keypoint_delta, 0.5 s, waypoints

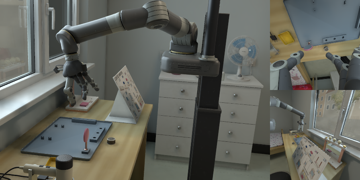R -236 412 1415, 18 98 -5, 37 -2 93, 74, tips 0 -50 176, 30 123 159, 0 47 178, -30 125 157. Base. Camera 653, 1 25 97, 100 -5 0

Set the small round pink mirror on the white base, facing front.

R494623439614461487571461507t500500500i500503498m500500500r500500499 B500500500
